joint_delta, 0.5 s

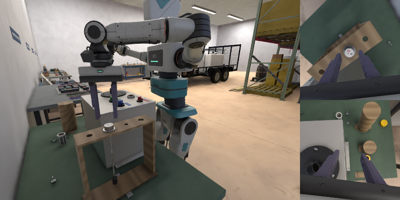R joints 114 55 -97 120 -91 84 65, 469 -220 391, 37 2 -93, -1 -100 -2, 62. L joints 115 52 -116 79 -74 88 -86, 525 372 338, 0 0 -100, 94 -33 0, 49. Torso joints 399. Base. Camera 576 847 522, -40 -87 -28, -91 42 -2

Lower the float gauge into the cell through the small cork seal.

L477509496520487471511500 B500500500
